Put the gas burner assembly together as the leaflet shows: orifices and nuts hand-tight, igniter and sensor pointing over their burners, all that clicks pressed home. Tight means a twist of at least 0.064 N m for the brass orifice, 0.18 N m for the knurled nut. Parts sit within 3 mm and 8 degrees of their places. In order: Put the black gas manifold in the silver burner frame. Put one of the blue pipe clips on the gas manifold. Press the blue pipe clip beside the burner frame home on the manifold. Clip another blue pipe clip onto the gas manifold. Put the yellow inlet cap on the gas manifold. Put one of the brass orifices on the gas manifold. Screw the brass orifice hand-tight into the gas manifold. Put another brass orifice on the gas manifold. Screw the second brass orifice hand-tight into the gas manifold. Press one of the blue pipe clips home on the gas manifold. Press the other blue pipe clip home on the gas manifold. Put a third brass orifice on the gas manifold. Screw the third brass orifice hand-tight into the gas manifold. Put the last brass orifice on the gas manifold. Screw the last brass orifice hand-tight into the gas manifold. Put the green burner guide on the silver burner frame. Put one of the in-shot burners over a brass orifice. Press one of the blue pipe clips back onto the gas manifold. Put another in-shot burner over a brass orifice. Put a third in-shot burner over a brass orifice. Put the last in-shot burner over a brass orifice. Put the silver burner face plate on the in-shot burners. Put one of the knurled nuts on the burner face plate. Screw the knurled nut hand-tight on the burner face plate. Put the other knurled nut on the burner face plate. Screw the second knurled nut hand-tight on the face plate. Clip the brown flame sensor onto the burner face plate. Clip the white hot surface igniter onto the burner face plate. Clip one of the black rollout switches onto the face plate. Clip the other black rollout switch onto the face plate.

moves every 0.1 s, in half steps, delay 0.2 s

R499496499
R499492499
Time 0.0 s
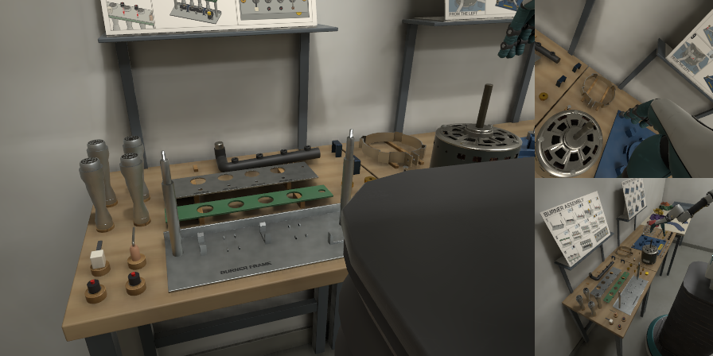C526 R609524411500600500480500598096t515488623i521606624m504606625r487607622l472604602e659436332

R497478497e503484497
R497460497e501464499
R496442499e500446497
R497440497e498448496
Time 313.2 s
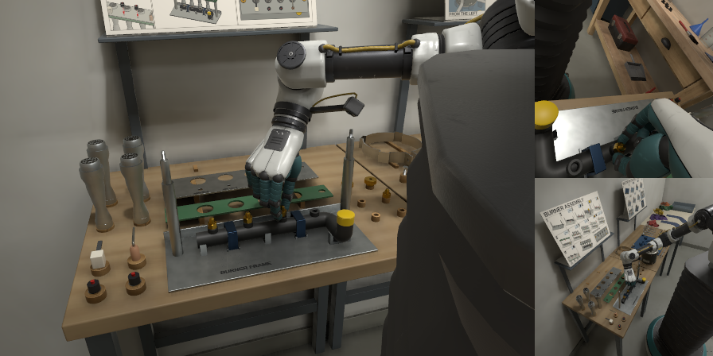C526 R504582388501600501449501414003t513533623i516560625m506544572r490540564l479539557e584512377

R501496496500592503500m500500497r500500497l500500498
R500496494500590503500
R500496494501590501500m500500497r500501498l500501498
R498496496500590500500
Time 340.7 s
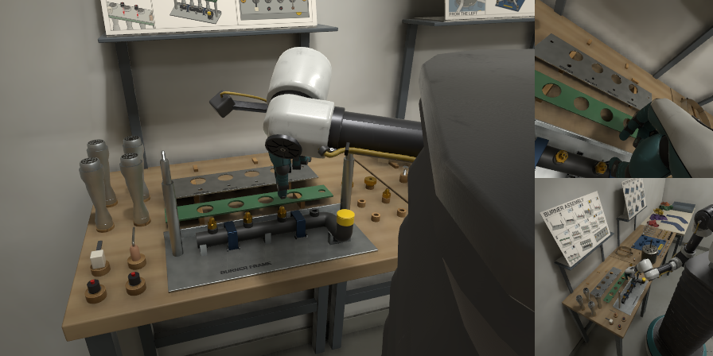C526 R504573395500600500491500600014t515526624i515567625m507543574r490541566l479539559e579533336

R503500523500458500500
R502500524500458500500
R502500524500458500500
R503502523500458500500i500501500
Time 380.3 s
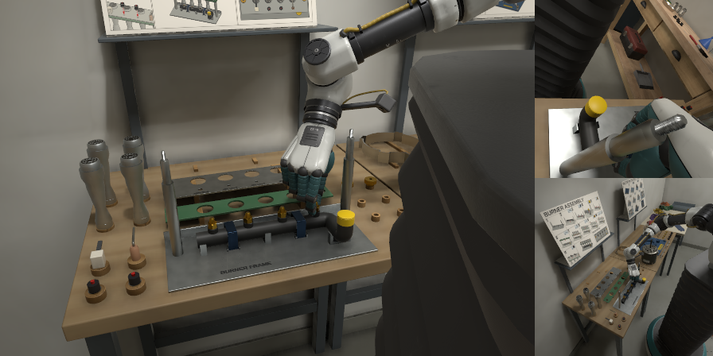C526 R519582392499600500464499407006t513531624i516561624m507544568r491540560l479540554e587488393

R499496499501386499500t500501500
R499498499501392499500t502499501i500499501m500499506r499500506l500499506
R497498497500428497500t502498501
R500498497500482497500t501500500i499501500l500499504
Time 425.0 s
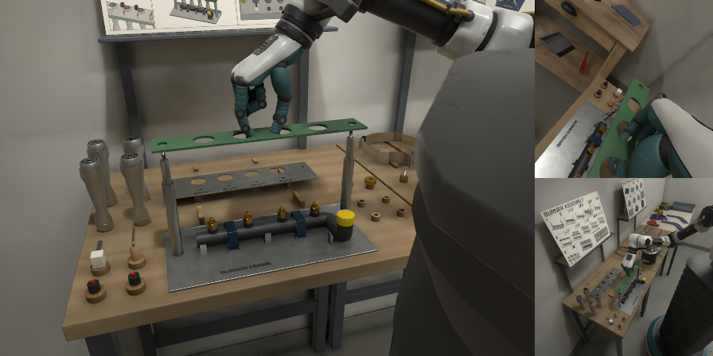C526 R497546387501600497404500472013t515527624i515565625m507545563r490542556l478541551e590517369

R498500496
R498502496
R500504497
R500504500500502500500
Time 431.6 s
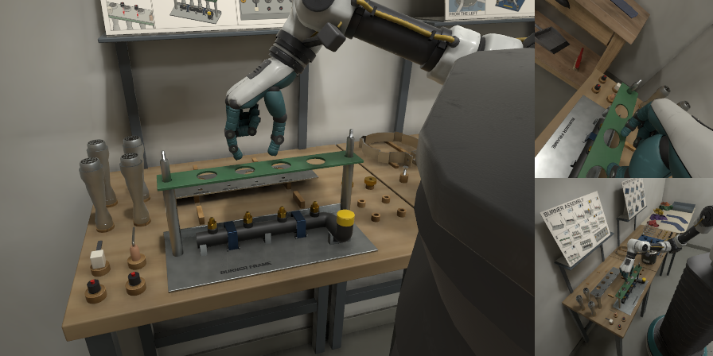C526 R493554388500600497402500478025t515519625i515575626m507543574r490540566l479539559e586523362

R392498524503538500500t500496500i500504500
R392500526503538500500t500497500
R392500529503538500500t500496500i500503500
R395500529504538498500i500502500
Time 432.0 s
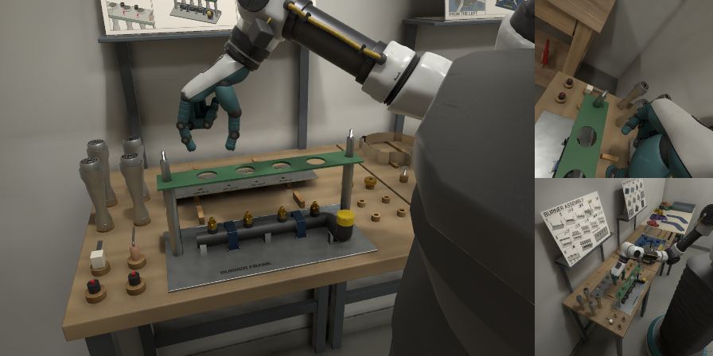C526 R473553393500600497400500502031t515515625i515579626m507543574r490540566l479539559e562528353

R397502529506538500500
R400504526506538500500
R407506525504536501500
R420510520503532500500
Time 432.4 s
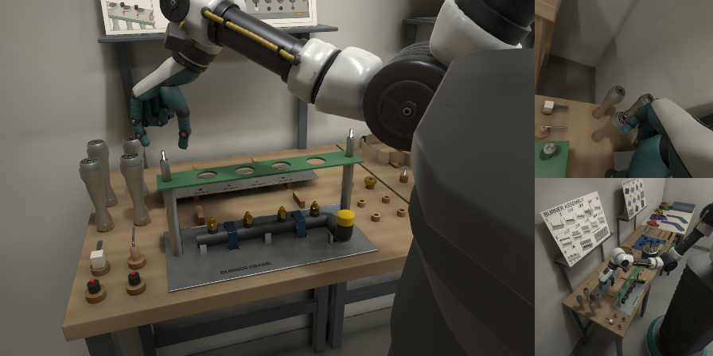C526 R455553398500600498403501524034t515512624i515581626m507543574r490540566l479539559e539523347

R440514517503526500500
R465510508
hold
hold
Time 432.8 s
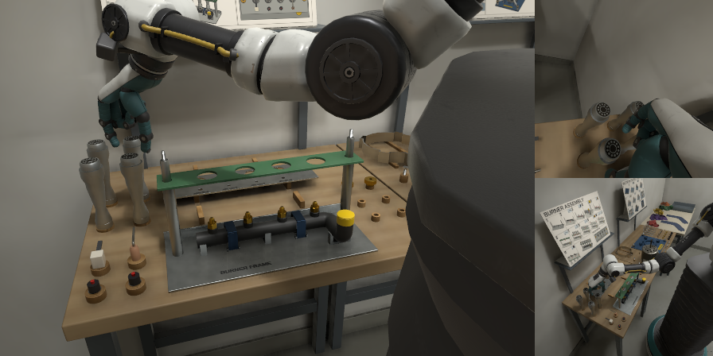C526 R438556403501600499411501545035t515512624i515581626m507543574r490540566l479539559e524515345

hold
hold
hold
hold
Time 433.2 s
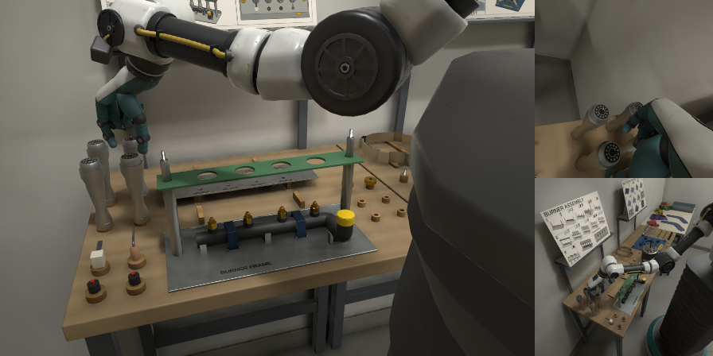C526 R438557403500600499411500546035t515512624i515581626m507543574r490540566l479539559e523514345

hold
R503496497
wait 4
Rt500497501i501504501m499500505
Rt500490501i503512501m498505523
Rt500482500i505518500m498527543
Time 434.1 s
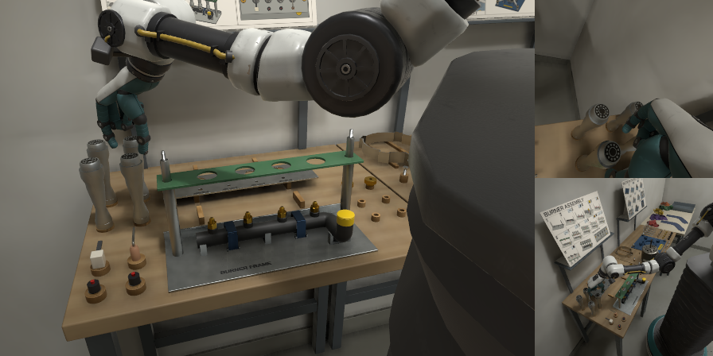C526 R438557403500600499411500546035t515512624i515581626m507543574r490540566l479539559e523514345

Rt501481498i507519498m501552543
Rt501486498m502551526
Rm501536506
Rt500497499i501502499m500517499
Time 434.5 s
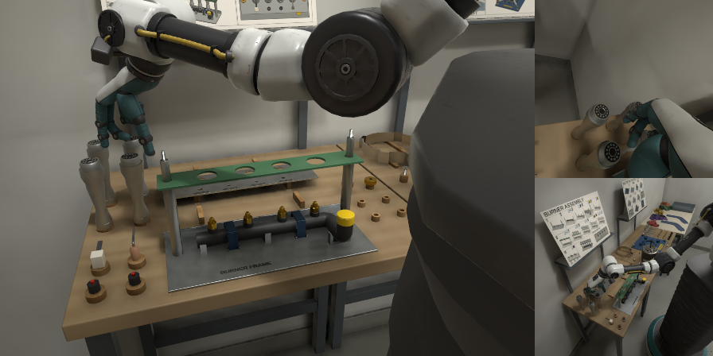C526 R438557403500600499411500546075t515495625i520601626m505569619r490540566l479539559e523514345

Ri501501500
Rm500503500
hold
hold
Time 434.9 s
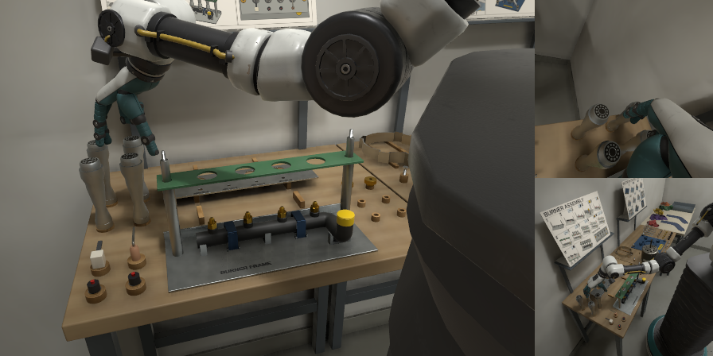C526 R438557403500600499411500546096t515488623i524606624m506606625r490540566l479539559e523514345

hold
R503504494501502501500t500511501i500492501m500493500
R504512493t500517501i500485501m500488500
R503526494t500515501i500486501m500488500
R501532496t500513500i500488500m500488500
R501534499t500507500i500489500m500488500
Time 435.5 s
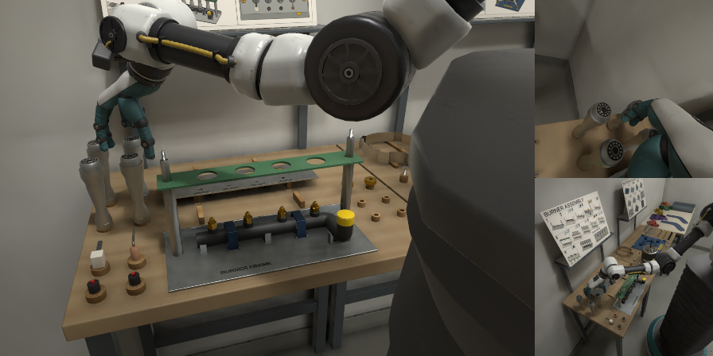C526 R438558403500600500412500547085t515498624i524597625m506600625r490540566l479539559e524515344

R501528499t500506500i500496500m500489500
R501518499i500496500m500495500
R501510496i500499500m500501500
R501504496t500506500i500496500m500499500r500500498l500501499
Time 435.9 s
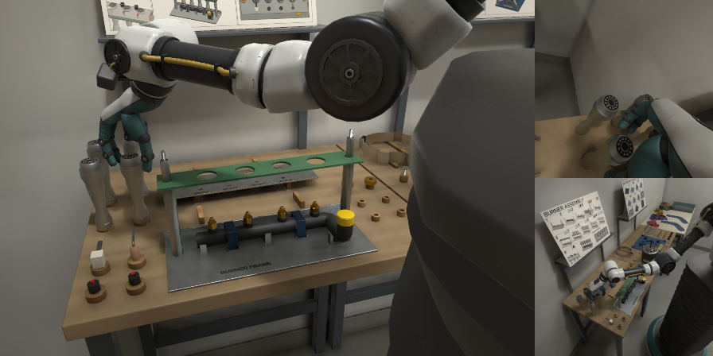C526 R438565403500600500412500547058t515511624i524584626m506583625r490540566l479539559e524515344

Rt500502500i500499500m500498500r500500499l500500501
Rt500506500i500497500m500494500r500500498l500500499
Rt500498500i500501500m500499500r500500501l500500501
hold
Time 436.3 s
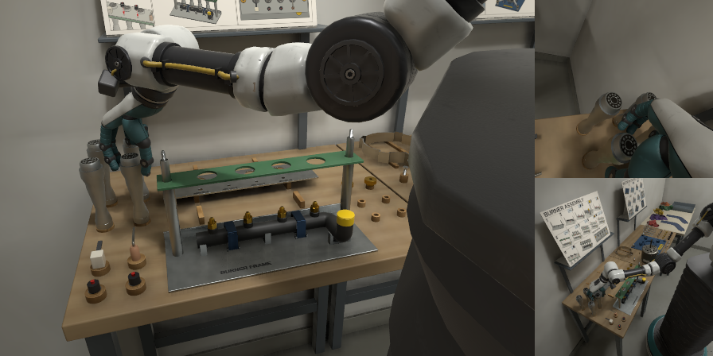C526 R438567403500600500412500547052t515515624i524581626m506582625r490540565l478539559e524515344

Rt499504500i500495500m500495500
Rt500504500i500495500m500495500
Rt500505500i500495500m500495500
Rt500504500i500494500m500495500
Rt500504500i500494500m500495500
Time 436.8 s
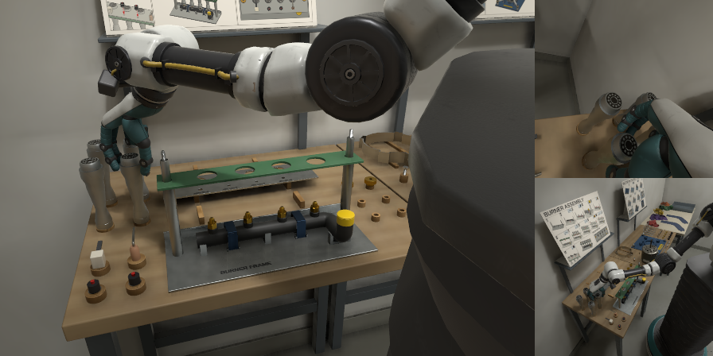C526 R438567403499600500412500547044t515517624i524577626m506577625r490540566l478539560e524515344

Rt500504500i500494500m500495500
Rt500499500i500494500m500495500
Ri500499500m500495500
Rt500505499i500497499m500499499
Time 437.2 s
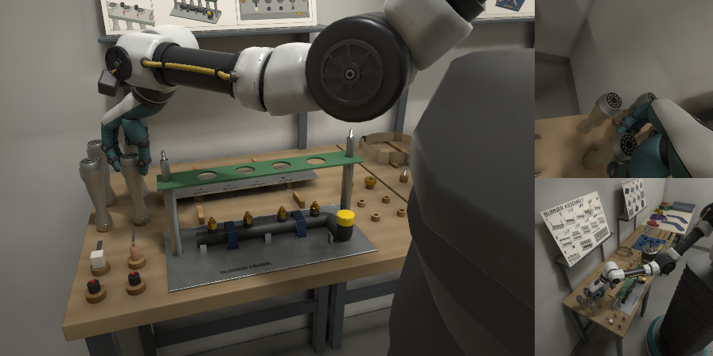C526 R438567403499600500412500547035t515521625i524571626m506571625r490540566l478539560e524515344

Rt501516497i499495498m500498498r500500498l501500498
Rt502523494i499491497m500494497r500500497
Rt502523494i498489497m500491497l501500497
Rt502521495i498488497m500490497r500500497
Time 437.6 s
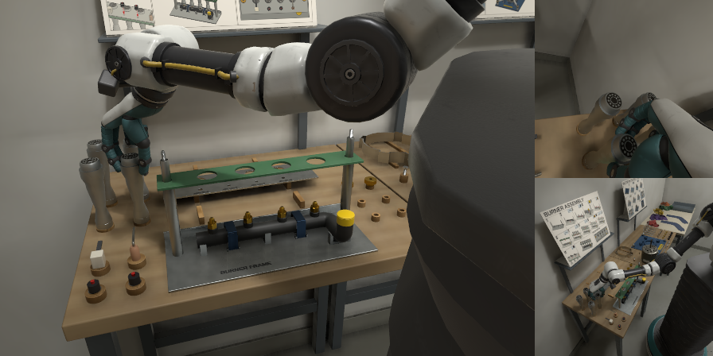C526 R438567403500600500412500547033t515521624i524569625m506569625r490540566l479539559e524515344

Rr500500497l501500497
hold
R501494499r500500497l500500498
Ri499488497l500500498
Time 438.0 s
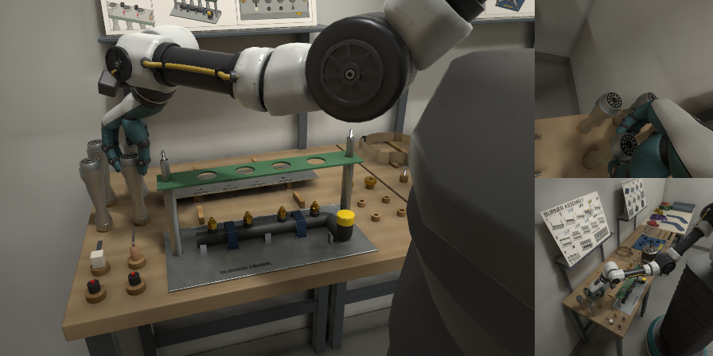C526 R438567403500600500412500547032t515522624i524570625m506569625r491540562l479539556e524515344

R501492499r499500497l500500498
hold
hold
R501496496r500501499l500501499
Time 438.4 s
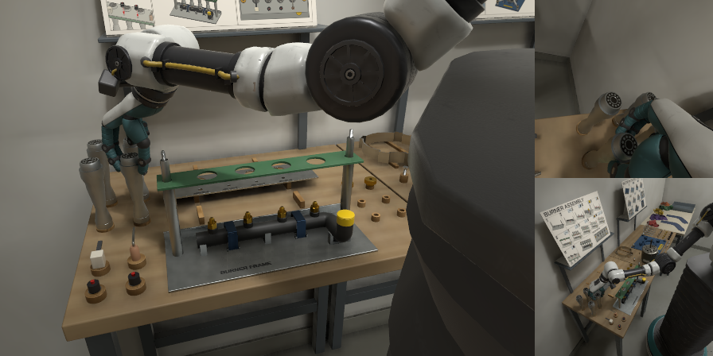C526 R438566403499600500412500547032t515522624i524569625m506569625r490540559l479539553e524515344

R501494496
R501482496
R501464499r500501499l500501499
R506444497500502500500
R518430495501506499500
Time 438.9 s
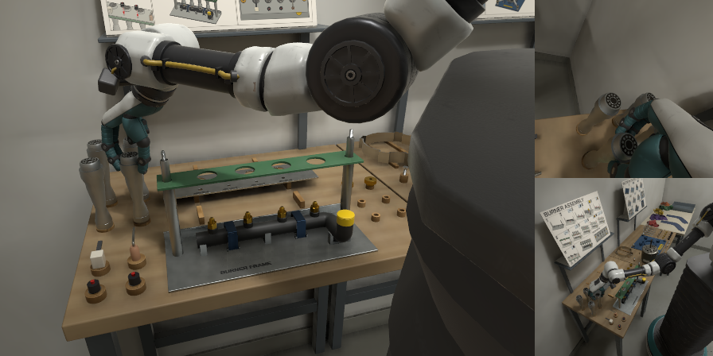C526 R438566403500600500412500547032t515522624i524569625m507569625r490541557l479540552e524515344

R548428493501514499500r500502499l500501500
R578434491500524500500
R600444491500530500500
R607446489500532500500
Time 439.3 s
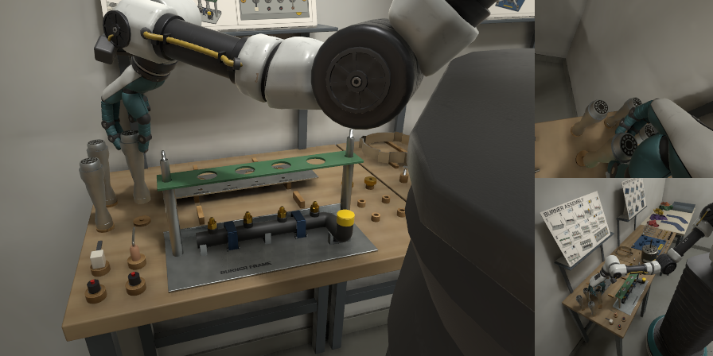C526 R442554402500600501414499551032t515522624i524569625m507569625r490542556l478541551e526517343

R610446489499532499500
R609444488499530499500
R606442488499526499500
R607442486500526497500
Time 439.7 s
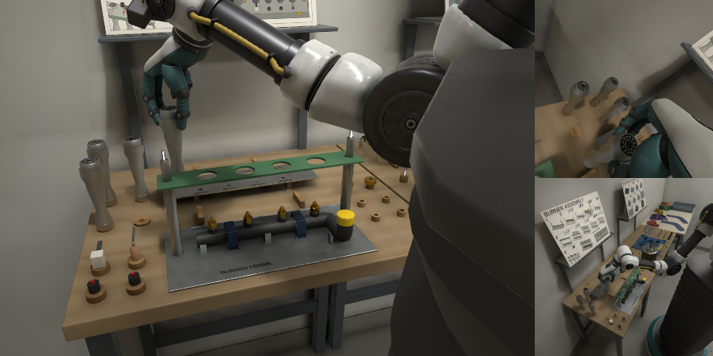C526 R462544401499600501426499567031t515522624i524569625m507569625r490543556l478542551e539526339

R607446486500526497500
R611452485499528499500
R616460483499530499500
R617470482499534499500
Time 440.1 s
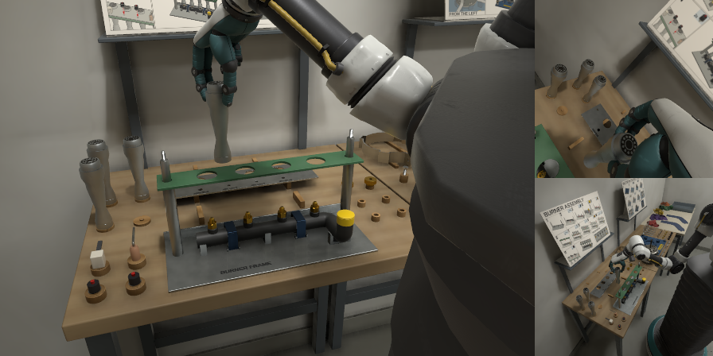C526 R480535399499600500437499578031t515522624i524569625m507569625r490543556l478542551e550530339

R616484480500536497500
R607496481500536497500
R590508484500532497500
R570512487500526500500
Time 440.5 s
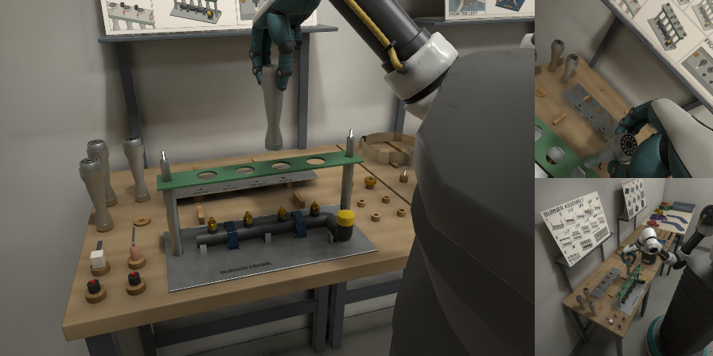C526 R505528395499600500457499590031t515522624i524569625m507569625r490543556l478542551e566532341

R539510491
hold
hold
R496498499
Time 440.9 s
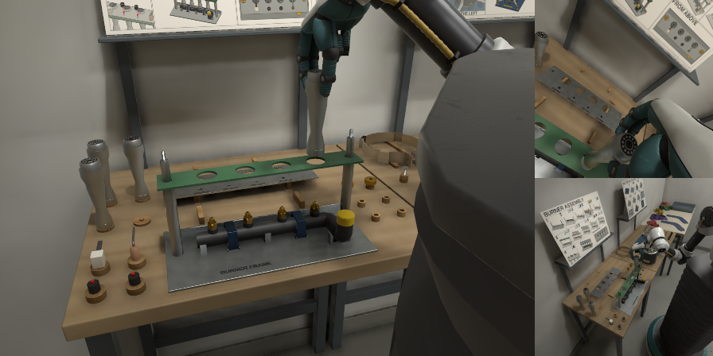C526 R519530393499600500474499596031t515522624i524569625m507569625r490543556l478542551e582532341

hold
R499500499
R496502499
R496506499
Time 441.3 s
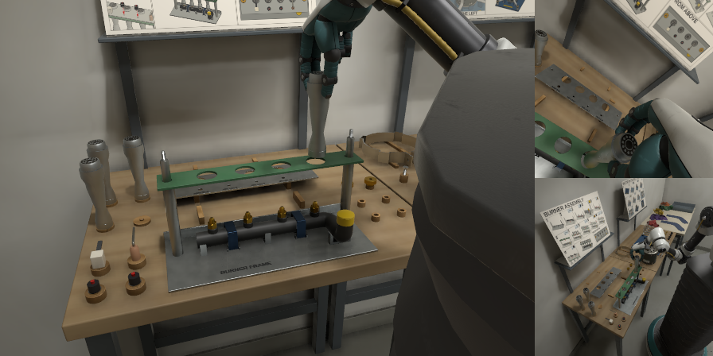C526 R519530393499600500474500596031t515522624i524569625m507569625r490543556l478542551e582532341

R494508497
R494508497501502499500
R494506497
R497504497
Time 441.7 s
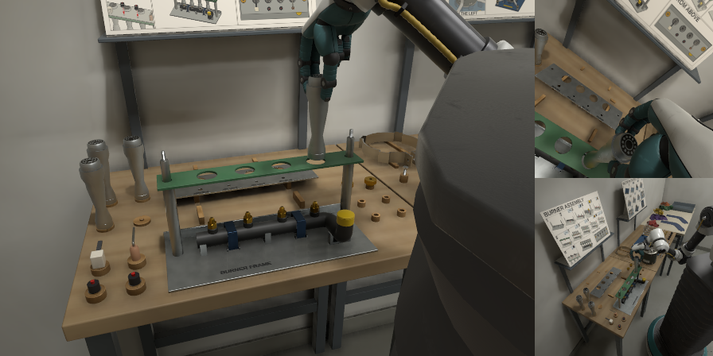C526 R519532393499600500474500596031t515522624i524569625m507569625r490543556l478542551e582532340

R500504497
R500504497
R499504499
hold
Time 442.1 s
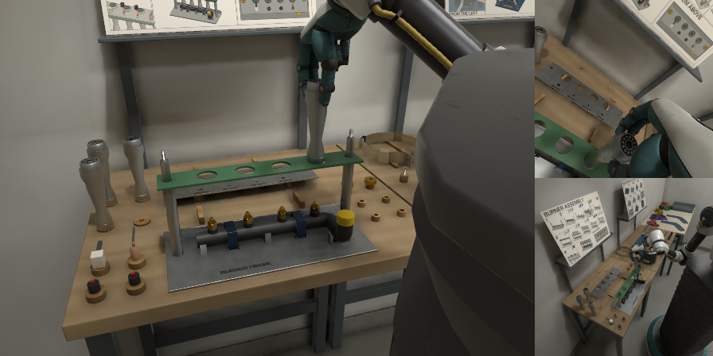C526 R519534393500600501474499597031t515522624i524569625m507569625r490543556l478542551e582533338

hold
hold
hold
hold
R497498497
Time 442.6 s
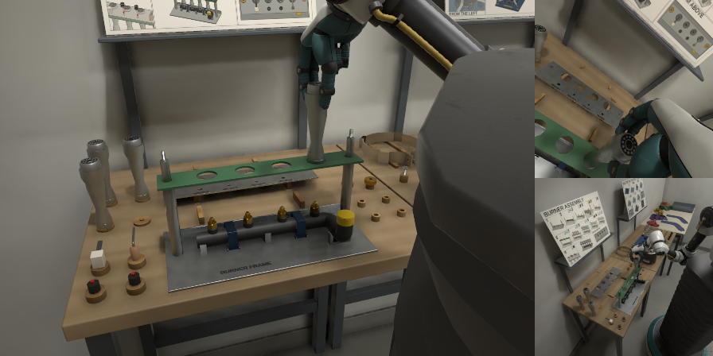C526 R519535393500600501474499597031t515522624i524569625m507569625r490543556l478542551e582533338

R496500496
hold
hold
hold
R499508499
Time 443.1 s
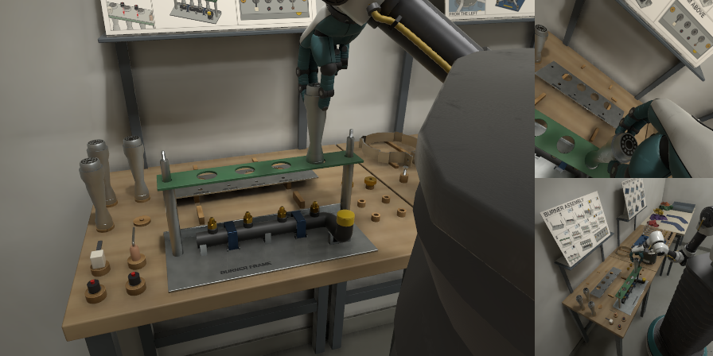C526 R518535393500600501474499597031t515522624i524569625m507569625r490543556l478542551e582533337

R499522499
R499538499t503521494
R498554496
R497562497
R497556497t502516496i498490498m499491498
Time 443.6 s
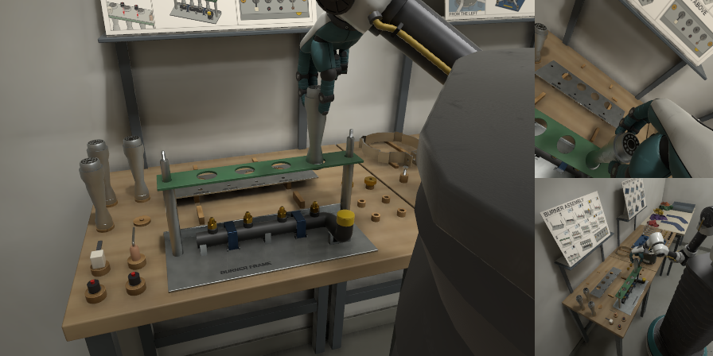C526 R518538393500600501474499597030t515523624i524568625m506569624r490543556l478542551e583533336

R497552497
R499538499
R499520499t501514496i499489497m500494498
hold
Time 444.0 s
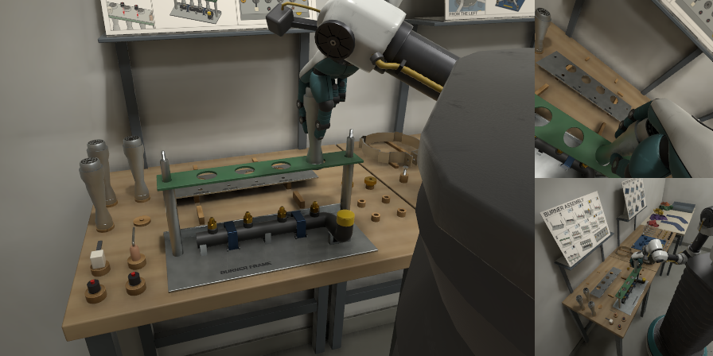C526 R518549393500600501474499597016t517532622i523563625m505563623r490543556l478542551e587534331

hold
hold
hold
R497516497t500516495i498490497m500494498
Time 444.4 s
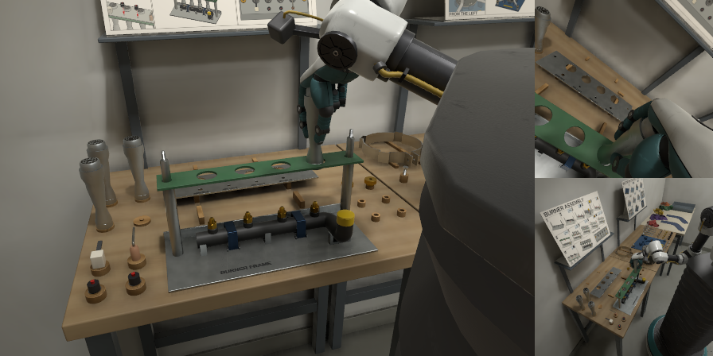C526 R518550393499600502474498597015t516532623i524562624m505561623r490543556l478542551e588534330

R497520497
R498524496
R497498500499500499500
R499498499
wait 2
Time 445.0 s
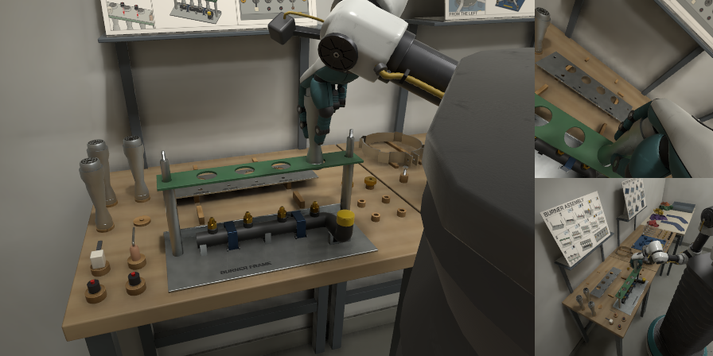C526 R518550393498600502475498597014t516532623i523562625m505561623r490543556l478542551e588533330

hold
hold
R498494496499498499500
R497490497
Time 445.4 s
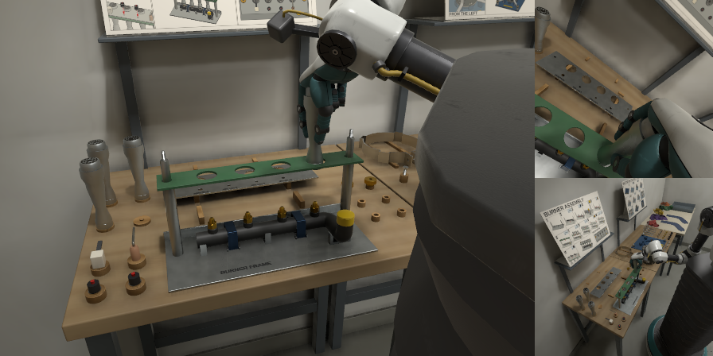C526 R518550393499600501475498597014t515531623i523561625m505561623r490543556l478542551e588533330

R497486497
R497484497
R497484497
R499484499
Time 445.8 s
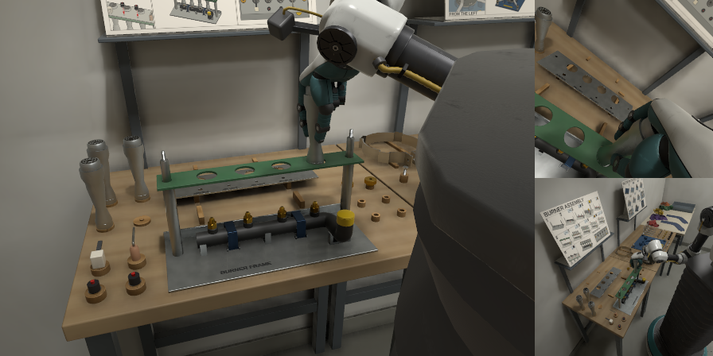C526 R518549393499600501474499596015t515531623i523561625m505561624r490543556l478542551e588533331

R499488499
hold
Rt502517495m500494498
hold
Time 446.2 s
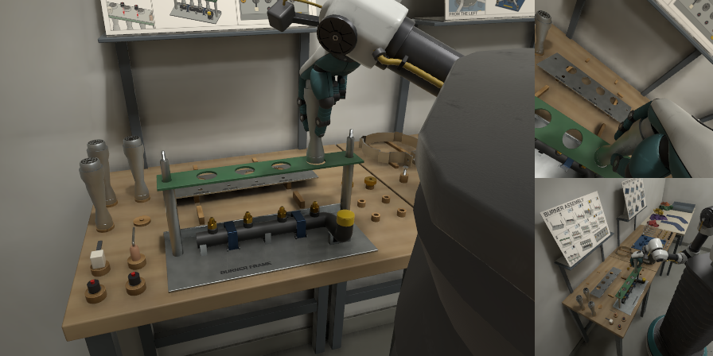C526 R518547393499600501474499596015t515531623i523561625m505561624r490543556l478542551e587533332

hold
R490496496503492500500
R481496493504482501500
R476498491506474503500
R476498488506474503500
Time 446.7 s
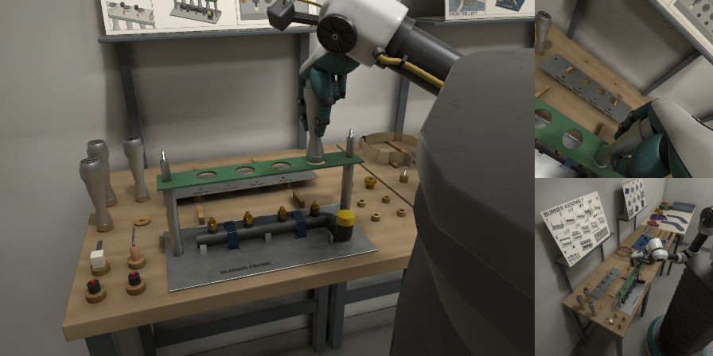C526 R518546393499600501472499596014t516532623i523562625m505561624r490543556l478542551e587533332

R477498489506474503500
R479496491506476503500
R484496493503484503500
hold
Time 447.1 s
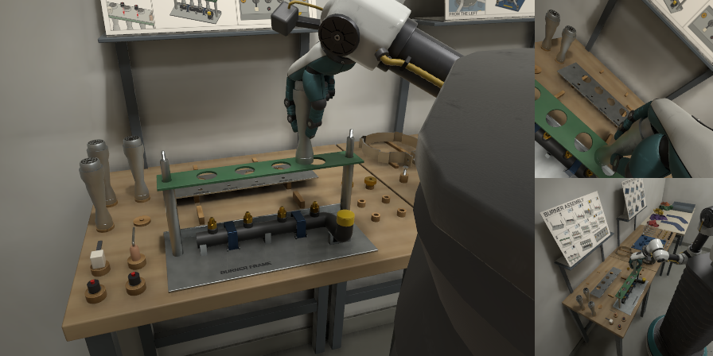C526 R514546391498600504459495591014t516532623i523562625m505561624r490543556l478542551e587534330

R496498499500498500500
hold
hold
hold
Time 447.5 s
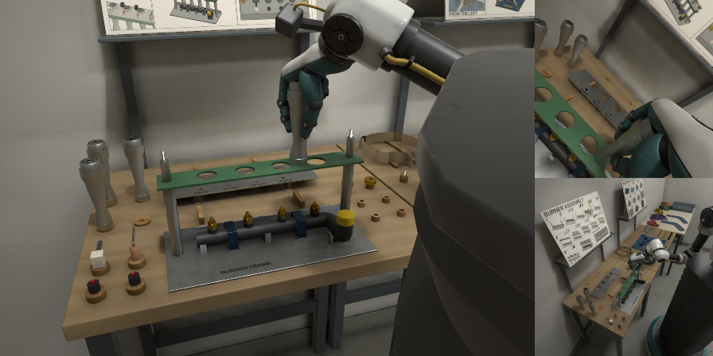C526 R512546391496600505450493586014t516532623i523562625m505561624r490543556l478542551e588534330

R499500499
R499502499
R500504497
R499496499
hold
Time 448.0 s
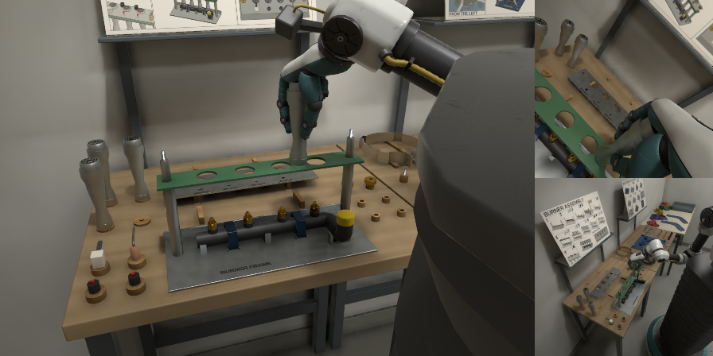C526 R512547391496600506450493586014t516532623i523562625m505561624r490543556l478542551e588534330

hold
hold
hold
hold
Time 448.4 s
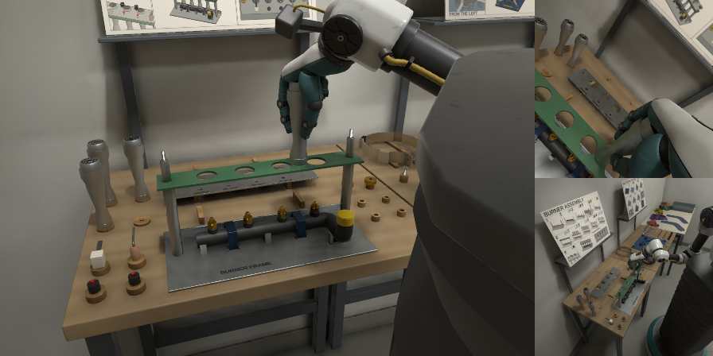C526 R512547391496600505450493586014t516532623i523562625m505561624r490543556l478542551e588534330

R498498496m500493497
hold
R498500496
hold
R500502497
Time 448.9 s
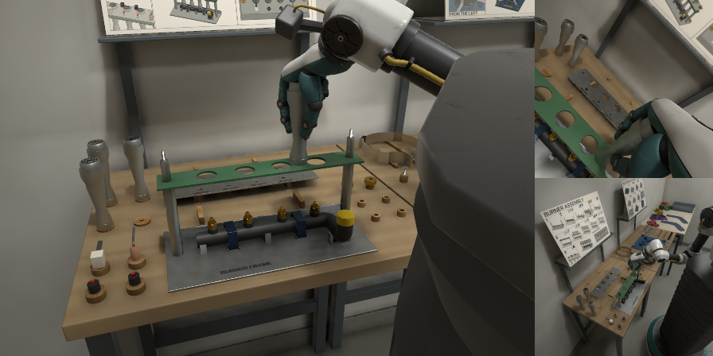C526 R512547391496600506450493586014t516532623i523562625m505561624r490543556l478542551e588534330

R500504497
R499498499
hold
hold
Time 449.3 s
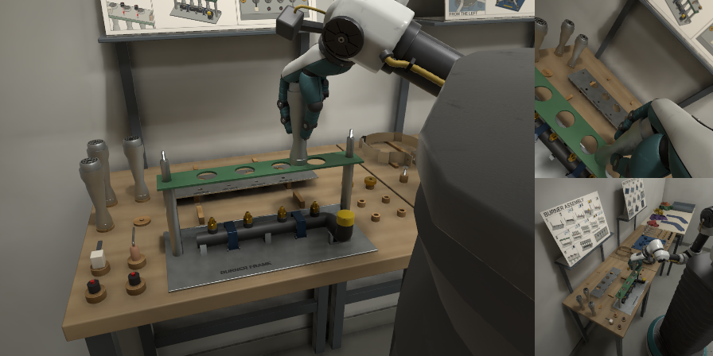C526 R512547391496600506450493586014t516532623i523562625m505561624r490543556l478542551e588534329

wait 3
Ri499491497
Rt500508498i500496499m500497499
Rt500499500i500501500m500501500
Rt500498500i500502500m500502500
R497496500t500499500
Rt500499500m500501500
R497494497i499501500
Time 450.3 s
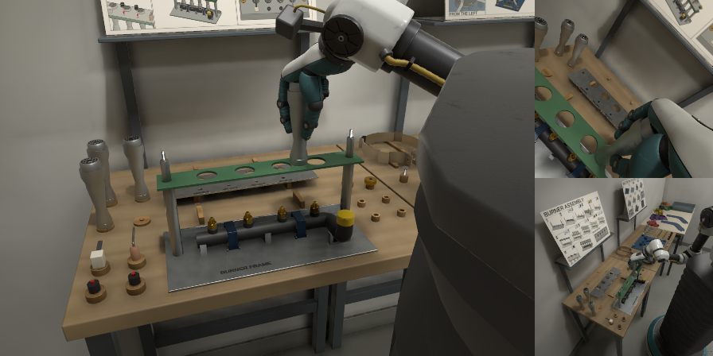C526 R512547391496600506450493586017t516530624i524563625m505562624r490543556l478542551e588534330

R497488497t500486500i500513500m500514501r500498504l501498502
R497482497t500483500i500516500m501517501l500499503
R499474499499500499500i500513500r500498507l501498505
R499466499497500497500t499494500i500506500m501506500l500499504
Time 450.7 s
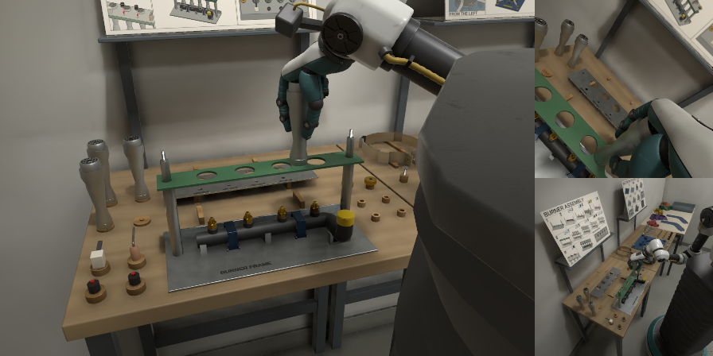C526 R512546391496600505450493586026t516526624i523568625m505567625r490543557l478541552e588534330

R497460500496500496500r500500504l500500502
R494458500496500496500m500501500r500500502l500500502
R494458500494500494500m500501500r500500502
R494456500494500494500l500500502
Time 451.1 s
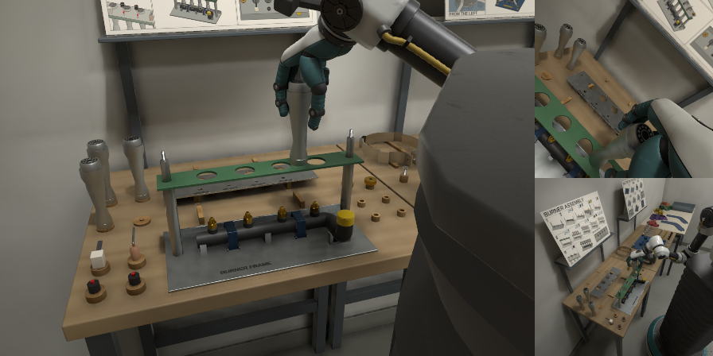C526 R512540391497600504450495586053t515512624i523581625m506580625r490541563l478540557e585533334

R496466499r500500501
hold
Rl501499501
hold
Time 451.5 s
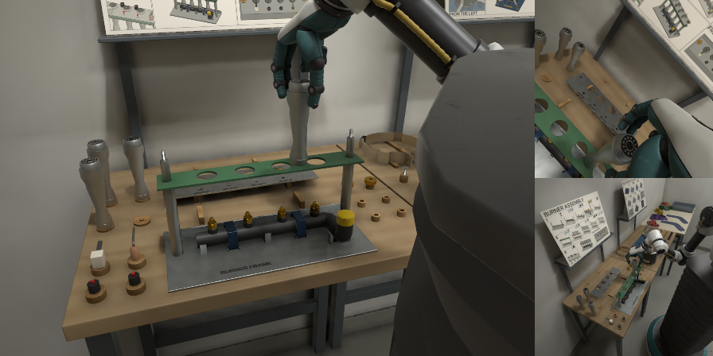C526 R511533391500600501450500587054t515512624i523581625m506581625r490541565l478540559e579533340

hold
Rt500502500i500499500
Rt500507500i500497500m500497500r500500499l500500499
R500496497t500505500i500495500m500495500r500500501l500501500
Rt500504500i500495500r500500501l500500501
Rt500503500i500495500m500495500l500500501
